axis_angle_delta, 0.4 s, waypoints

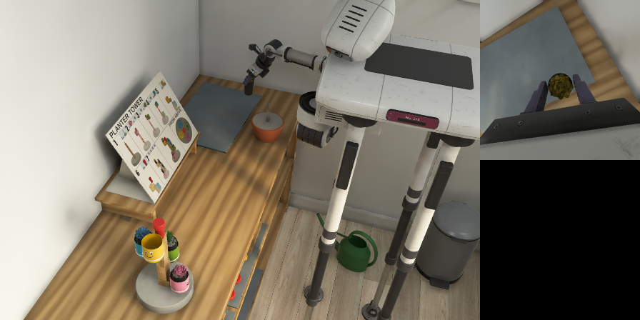R 613 -543 922, 47 -16 -87, -31 -95 0, 50. Base. Camera 129 1384 2164, 19 -73 -66, -96 -29 4

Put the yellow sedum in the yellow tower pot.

position: -0.7 13.3 7.2; rotation: 0.01 0.01 1.00 21.9; gripper: 4.4
base: 0.0 0.0 0.0
